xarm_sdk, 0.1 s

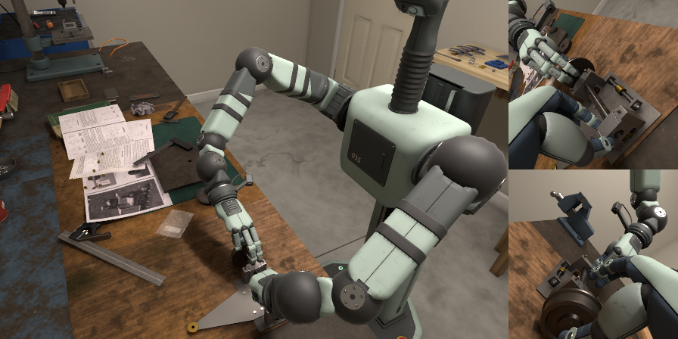R 503 74 954, 0 42 -91, 0 91 42, 67, tips 12 -1 104, 20 79 105, 5 79 105, -8 34 55. L 518 206 945, 0 0 -100, 1 100 0, 6, tips 14 -25 104, 13 -49 105, 5 -38 53, -9 -37 46. Base. Camera 711 519 1544, -36 -71 -60, -90 45 0
right.set_servo_cartesian([503.1, 74.3, 954.5, 155.2, 0.0, -179.8])
right.set_gripper_position(708)
right.move_thumb(12.4, -0.6, 104.2)
right.move_index(20.0, 79.1, 105.4)
right.move_middle(4.9, 79.1, 105.2)
right.move_ring(-8.3, 34.1, 55.5)
left.set_servo_cartesian([517.8, 205.8, 945.4, -180.0, 0.0, 179.5])
left.set_gripper_position(59)
left.move_thumb(13.6, -25.3, 104.4)
left.move_index(13.2, -49.0, 105.4)
left.move_middle(5.5, -38.1, 52.8)
left.move_ring(-8.8, -36.5, 46.5)
base.move(0.0, 0.0, 0.0)

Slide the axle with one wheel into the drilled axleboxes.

right.set_servo_cartesian([503.3, 78.2, 949.2, 154.9, -0.1, -180.4])
right.set_gripper_position(706)
right.move_thumb(12.7, -0.7, 104.1)
right.move_index(20.0, 79.0, 105.4)
right.move_middle(4.9, 78.9, 105.2)
right.move_ring(-8.3, 34.2, 55.5)
left.set_servo_cartesian([517.9, 205.4, 945.8, -180.0, 0.0, 179.5])
left.set_gripper_position(0)
left.move_thumb(16.9, -53.7, 91.6)
left.move_index(18.4, -24.4, 93.2)
left.move_middle(5.5, -38.1, 52.7)
left.move_ring(-8.8, -36.5, 46.4)
base.move(0.0, -0.1, 0.0)
